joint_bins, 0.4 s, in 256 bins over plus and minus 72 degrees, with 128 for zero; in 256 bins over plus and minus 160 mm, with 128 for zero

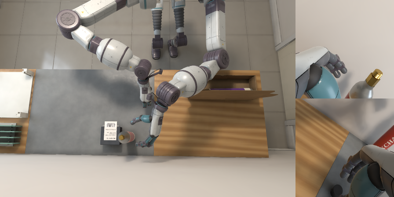R joints -32 120 64 123 58 -67 78, 721 -248 51, 0 -1 -100, 99 -12 0, 41, tips 21 28 153, 34 89 155, 9 89 154. L joints 115 -2 -51 72 36 -65 93, 941 -313 315, 19 -80 -58, -97 -23 0, 84, tips 21 -6 153, 34 -111 154, 9 -110 154. Torso joints 270. Base. Camera 958 -240 1234, -19 0 -98, 10 99 -2

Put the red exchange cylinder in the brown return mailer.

124 128 126 128 123 131 131 53 128 131 128 128 124 128 128 123 128 133 127 115 121 133 137 136 139 128 124 128 128 133 128 128 132 128 128 128 128 128
